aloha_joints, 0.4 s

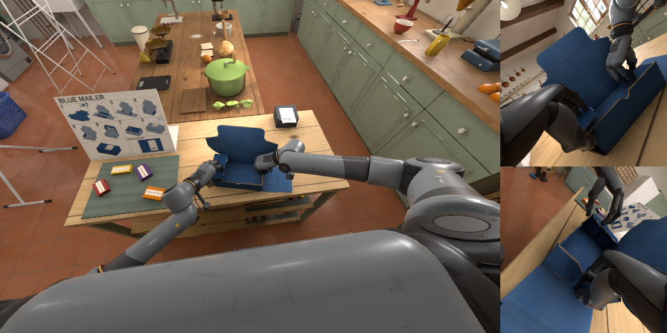R joints 34 55 -71 102 65 -29 -28, 492 -121 799, 12 -3 -99, 25 97 0, 0, tips 16 36 123, 24 48 124, 6 49 124, -13 50 120. L joints -5 42 -46 110 -16 -21 46, 470 87 858, 34 -22 -92, -78 49 -40, 46, tips 17 -14 124, 26 -77 125, 6 -77 124, -15 -72 121. Torso joints 754. Head -8 59. Camera 114 -9 1493, 51 -7 -85, -14 -99 0
[-0.084, 0.724, -0.802, 1.916, -0.271, -0.363, 0.807, 0.48, 0.017, -0.014, 0.124, 0.026, -0.077, 0.125, 0.006, -0.077, 0.124, -0.015, -0.072, 0.121, 0.602, 0.959, -1.245, 1.773, 1.135, -0.509, -0.493, 0.00, 0.016, 0.036, 0.123, 0.024, 0.048, 0.124, 0.006, 0.049, 0.124, -0.013, 0.050, 0.120, 0.754, -0.140, 1.027]

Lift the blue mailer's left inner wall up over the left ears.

[0.118, 0.841, -0.998, 1.946, -0.220, -0.505, 0.717, 0.47, 0.017, -0.016, 0.124, 0.026, -0.078, 0.125, 0.006, -0.077, 0.125, -0.015, -0.072, 0.121, 0.600, 0.944, -1.257, 1.742, 1.146, -0.502, -0.514, 0.00, 0.023, 0.074, 0.102, 0.022, 0.027, 0.112, 0.006, 0.039, 0.117, -0.013, 0.048, 0.119, 0.753, -0.140, 1.027]
